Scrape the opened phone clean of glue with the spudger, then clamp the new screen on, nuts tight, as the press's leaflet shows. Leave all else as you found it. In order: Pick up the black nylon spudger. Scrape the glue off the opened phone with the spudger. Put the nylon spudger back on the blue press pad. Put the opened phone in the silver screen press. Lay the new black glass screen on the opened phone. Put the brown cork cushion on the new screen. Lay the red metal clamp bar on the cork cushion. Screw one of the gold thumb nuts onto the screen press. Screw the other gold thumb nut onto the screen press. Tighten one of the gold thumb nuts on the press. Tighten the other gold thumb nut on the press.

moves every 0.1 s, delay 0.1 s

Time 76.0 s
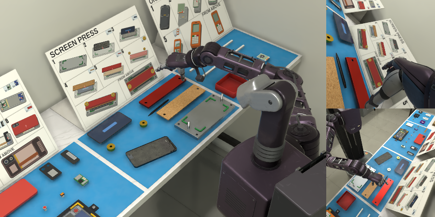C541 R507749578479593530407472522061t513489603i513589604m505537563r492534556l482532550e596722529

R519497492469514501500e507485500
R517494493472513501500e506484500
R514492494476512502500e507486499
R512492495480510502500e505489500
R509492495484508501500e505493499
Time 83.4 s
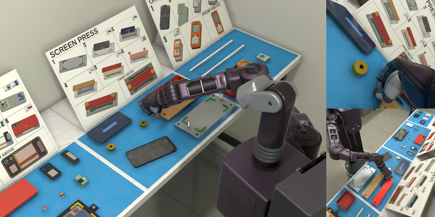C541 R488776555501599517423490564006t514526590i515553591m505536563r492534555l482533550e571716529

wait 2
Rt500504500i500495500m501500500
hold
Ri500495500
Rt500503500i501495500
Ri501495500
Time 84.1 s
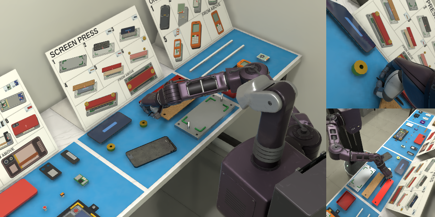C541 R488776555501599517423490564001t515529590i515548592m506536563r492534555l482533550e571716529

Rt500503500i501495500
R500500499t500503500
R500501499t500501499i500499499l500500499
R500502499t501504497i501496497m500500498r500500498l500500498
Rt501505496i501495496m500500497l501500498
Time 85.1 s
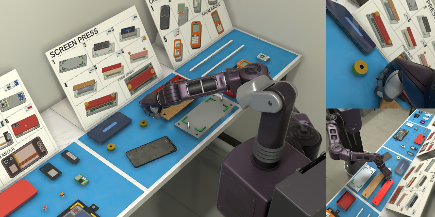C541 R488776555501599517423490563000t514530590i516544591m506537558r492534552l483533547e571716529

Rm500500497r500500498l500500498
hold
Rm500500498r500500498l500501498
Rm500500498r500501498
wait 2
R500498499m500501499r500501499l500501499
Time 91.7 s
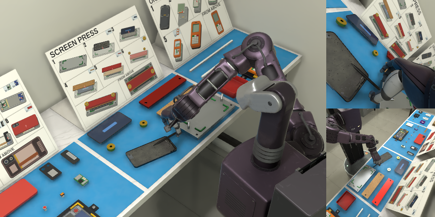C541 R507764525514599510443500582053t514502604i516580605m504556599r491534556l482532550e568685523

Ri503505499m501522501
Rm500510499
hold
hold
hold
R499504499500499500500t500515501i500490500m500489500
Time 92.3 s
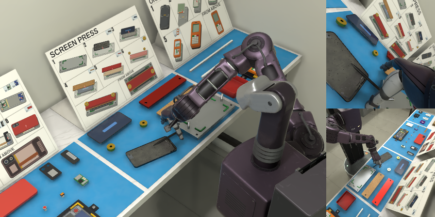C541 R507764525514599510443500582080t513490603i520586605m505589605r491534556l482532550e568685523

R499509499t500516501i500489500m500488500
R500511500500499500500i500490500m500489500
R500510500t500511500i500491500m500488500
R500508499t500513500i500489500m500488500
R499506499t500513500i500490500m500488500
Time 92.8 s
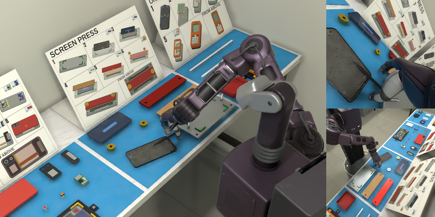C541 R507768525514599509442501581055t513507605i519573606m505575606r491534556l482532550e568688524

R499505499t500511500i500489500m500488500
R500504499t500500499i500497500m501496500
R500503498t501507499i500494499m500495499r500500499l500501499
Rt500503500i500495500m500495500r501500500l501500500
hold
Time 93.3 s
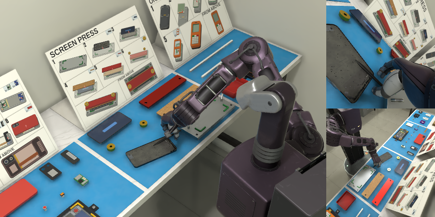C541 R507771525514599509442501581029t513519604i519561606m505561605r491534555l482533550e567690525

Rt500503499i500497499m500497499
Rt501516495i499491497m500492497r499500498l500500498
Rt499500500i501500500m500499500r499500500l500501500
Rt499496501i501502501
Rl500500501
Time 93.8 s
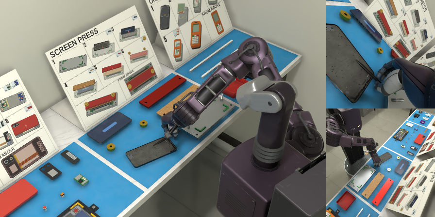C541 R507771525514599510442500581008t513531602i519552604m505552604r492533554l482533549e567690525

Rt500496501
Rt500503501i500495500m500495500
Rm500495500
Rt500505500i500495500m500495500
Rt500506500i500495500m500495500
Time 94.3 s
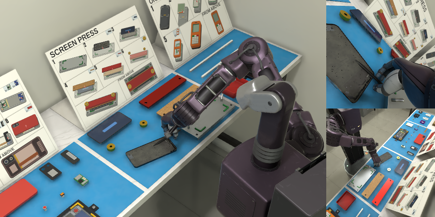C541 R507771525514599510442500581013t512526605i520552605m505551605r491533555l482533550e567690525

Rt500505500i500495500m500495500
Rt500505500i500494500m500495500
Rt500502499i499499499m500499499
Rt501511496i498496498m500496497r500500499l500500499
Rt503520491i498492496m500492495r500500497l500500498
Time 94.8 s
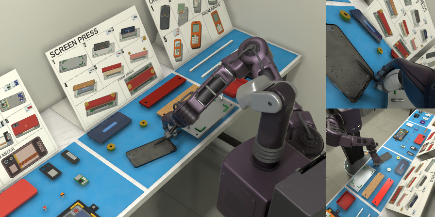C541 R507771525514599510442500581004t512529605i520546606m505547606r491533555l482533550e567690525

Rt503525489i498489495m499489494l501500498
Rt503523490i498488495l501500498
Rt503522490r500500498l501500498
Rr500500498
Rr500500498l500500498
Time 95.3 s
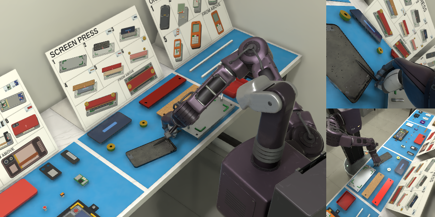C541 R507771525514599510442500581002t512532604i521546605m504547605r492533552l483533547e567690525

hold
Rr500500498l500500498
hold
Rr500501498l501499500
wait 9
R496490496499500504500
R492481491496501508500
R485475483492502515500e512493501
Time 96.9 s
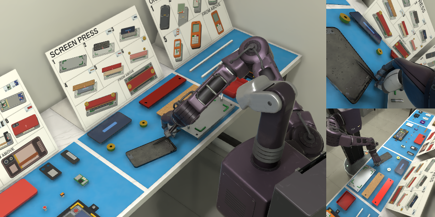C541 R506769524511599509442499581002t512532604i521546605m504547605r492534549l483532545e568690525

R478478476489503520500e509499502
R471486470487503523500e503510504
R468495467487503523500e496520505
R467500466486503524500e492528505
R467501465486503524500
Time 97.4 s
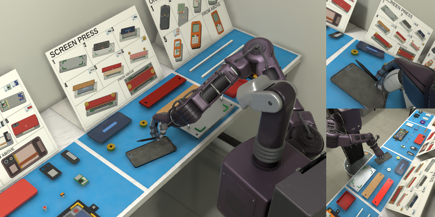C541 R493762511477597489447496585001t512532604i521546605m504547605r492534549l483532545e570692526

R467501465487504524500
R467503465487504524500
R471504469489503521500e485539499
R478505476491502517500
R486504484494501511500
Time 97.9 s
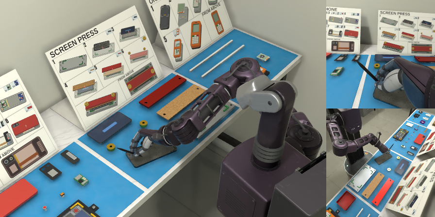C541 R476762494442577473453496588001t512532604i521546605m504547605r492534549l483532545e563710527

R492503491497501506500
hold
R499500498500500501500
hold
hold
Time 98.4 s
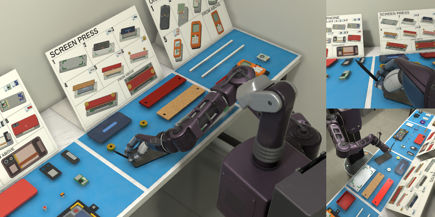C541 R473763491436571470454496589001t512532604i521546605m504547605r492534549l483532545e561717526

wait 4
R500501499
hold
hold
hold
R499502499499502499500
R499505498497503498500
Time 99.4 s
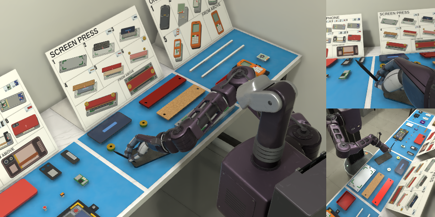C541 R473763491436571470454496589001t512532604i521546605m504547605r492534549l483532545e561717526

R499506498
R500505499499501499500
R500503499
hold
hold
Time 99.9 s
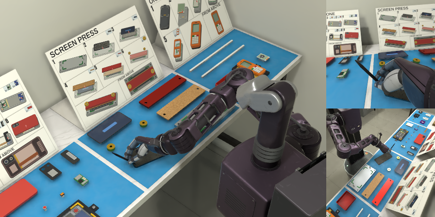C541 R473765491437571470457500590001t512532604i521546605m504547605r492534549l483532545e560719525

hold
hold
R498501496501500500500
R497501494501499500500e493499497
R497501495
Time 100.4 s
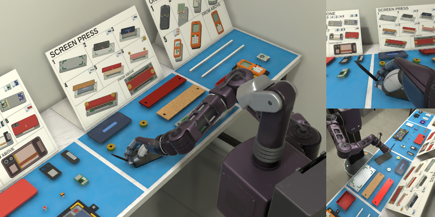C541 R473766490437572470457499590001t512532604i521546605m504547605r492534549l483532545e560719525

R501500499
R515500507
R530500516e533497511
R540501521e545496513
R541500522e549495511
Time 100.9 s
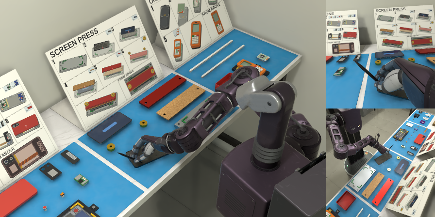C541 R480766494437572470456499590001t512532604i521546605m504546605r492534549l483532545e565718527

R540500522e551495508
R539500521e553496505
R539500521e553496501
R537500520e552496498
R525500513e534496497
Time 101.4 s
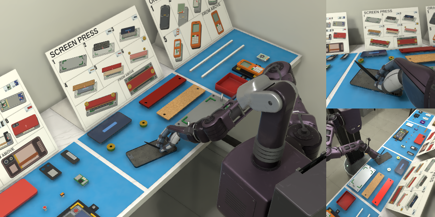C541 R500766505437571470456499590001t512532604i521546605m504546605r492534549l483532545e590716530

R507500503
R479500489
R458500478e447504503
R446499472e432504499
R444499470e431505493
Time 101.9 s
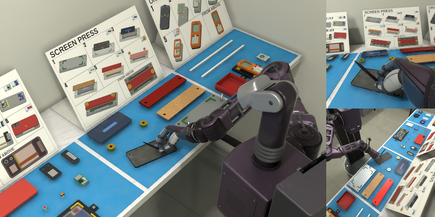C541 R494766502437572470456499590001t512532604i521546605m504546605r492534549l483532545e588716530

R444500470e433505487
R447501471e439505483
R467501481
R491500493
R516499508
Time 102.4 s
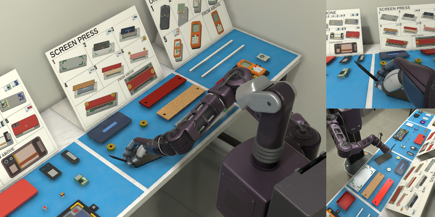C541 R472766490437572470456499590001t512532604i521546605m504546605r492534549l483532545e559718525

R532499517
R540500522e546495513
R541501522e549494511
R540500522e550495507
R540500522e552496504
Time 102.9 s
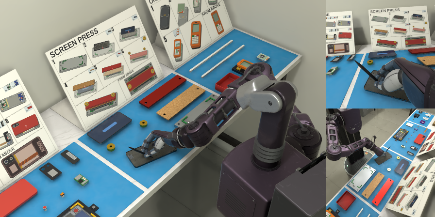C541 R488766500437571470456499590001t513532604i521546605m504546605r492534549l483532545e575716529

R540500522e554495501
R537501520e551496498
R524500513
hold
hold
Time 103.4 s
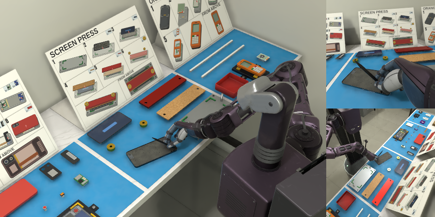C541 R504766509437571470456499590001t513532604i521546605m504546605r492534549l483532545e598715530

hold
hold
R500500499
hold
hold
R478500488501499501500
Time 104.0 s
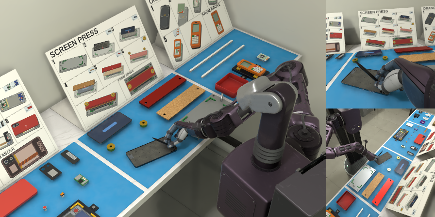C541 R504766509437572470456499590001t513532604i521546605m504546605r492534549l483532545e599715530

R457499476e445505503
R443499469e430506500
R443500470501500500500e430504493
R444500470e433506487
R447501470e440506484
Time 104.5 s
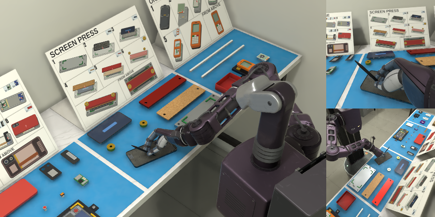C541 R485766499437572470455498589001t513532604i521546605m504546605r492534549l483532545e575717529

R466500480e463504488
R490500494
R516499508
R532500517e536499512
R540500522e546496513
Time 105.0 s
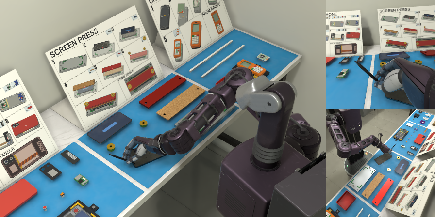C541 R473766492437572471455497589001t513532604i521546605m504546604r492534549l483532545e561718526

R541500523e550495511
R541500522e552495508
R540501522e552497504
R540501522e553495501
R537501520e549494498
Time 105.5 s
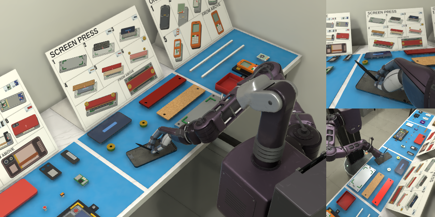C541 R493766504436571471455497589001t513532604i521546605m504546604r492534549l483532545e585716530

R525500513e534497497
R506500503e510500499
R479500489e476502503
R458499478e447502503
R447499471e433503499
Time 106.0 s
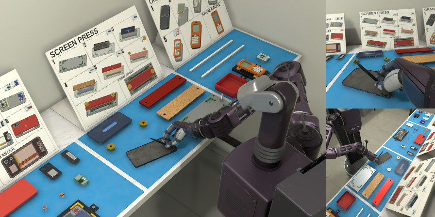C541 R501766508436571471455497589001t513532604i521546605m504546604r492534549l483532545e595715530

R445499470e434505494
R444500470e435506488
R447501471e441508484
R466500480e463505488
R490500493e489501496
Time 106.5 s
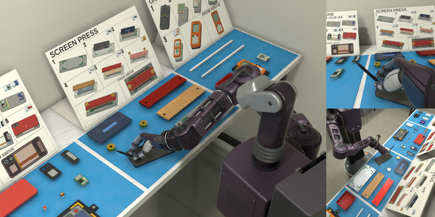C541 R474766494437572470455497589001t513532604i521546605m504546604r492534549l483532545e563717526

R516499509e517498506
R532500517e536498512
R540500522e547498513
R541500522e549498510
R540500522e550497507
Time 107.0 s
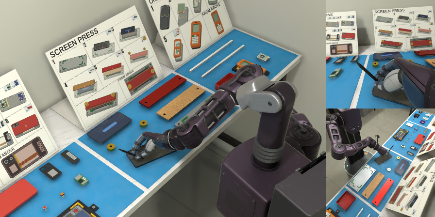C541 R481766498437571471455497589001t513532604i521546605m504546604r492534549l483532545e570717528

R540501522e553495505
R540501522e553494501
R538500520e549495497
R524500513
hold
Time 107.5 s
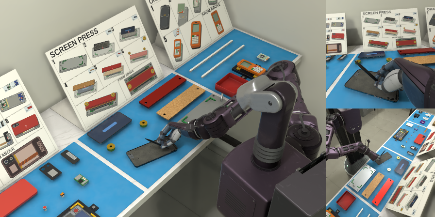C541 R501766509436571471455497589001t513532604i521546605m504546604r492534549l483532545e595715530

R500501500
hold
hold
R479499488
R457499477e447503504
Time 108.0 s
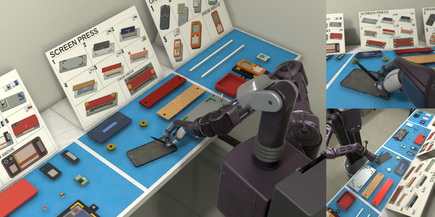C541 R503766511437572471455497589001t513532604i521546605m504546604r492534549l483532545e599714530

R444499470500499500500e432504500
R444499471e434504494
R445500470e435504488
R448501471e440506484
R466500480e464504489
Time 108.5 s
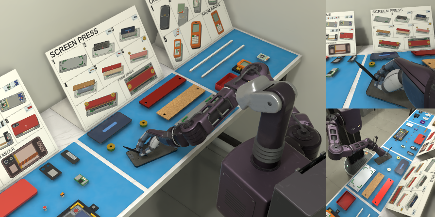C541 R479766498437572470455497589001t513532604i521546605m504546604r492534549l483532545e569716528

R490500494e490504496
R516499508e517499506
R532500517e535498511
R539500522e545497512
R541501522e549497510
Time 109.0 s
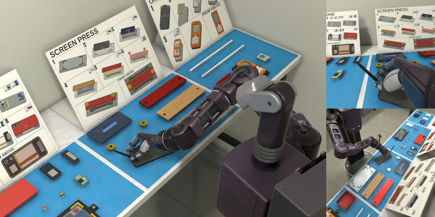C541 R476766497437571470455497589001t513532604i521546605m504546604r492534549l483532545e566717527

R540500521e550496507
R540500521e552496504
R540500522e551495500
R537501521
R524500513
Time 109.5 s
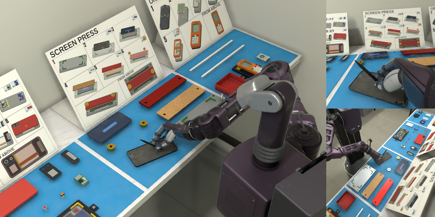C541 R497766508437571470455497589001t513532604i521546605m504546604r492534549l483532545e591715530

R506500503
R479500489
R458499478e448503503
R446499471e434504500
R444499470e432504494
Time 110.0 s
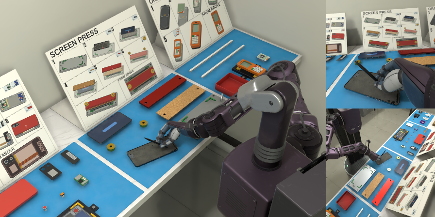C541 R495766508437571470455497589001t513532604i521546605m504546604r492534549l483532545e590715530

R444500470e435504489
R448501472e441504485
R466500480
R490500493
R516500508
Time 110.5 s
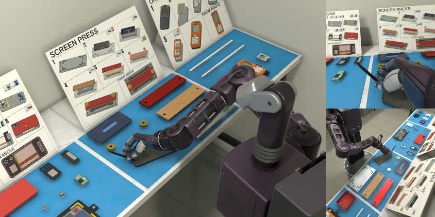C541 R470766495437572470454497589001t513532604i521546605m504546604r492534549l483532545e560717525

R532500517e535498511
R540500521e545495512
R540500522e549496510
R539500522e550497507
R540500522e552496504
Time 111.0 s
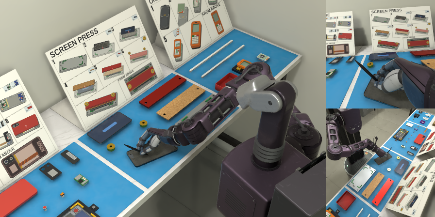C541 R484766502437571470455497589001t513532604i521546605m504546604r492534549l483532545e576716530

R540499521e551496500
R537500520e547495497
R524500513
hold
hold
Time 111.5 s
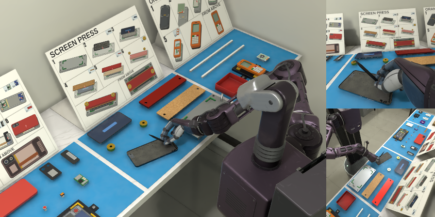C541 R502766513437571470455497589001t513532604i521546605m504546604r492534549l483532545e598714530

hold
hold
R500500499
hold
hold
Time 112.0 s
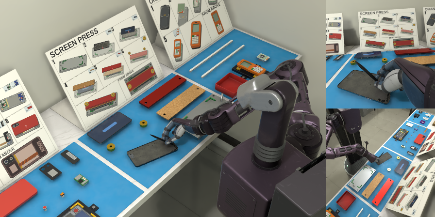C541 R502766513437571470455497589001t513532604i521546605m504546604r492534549l483532545e599714530

R478500488
R457499477e447506503
R444500470e432505500
R444500470e434503495
R444500470501500501500e436506489
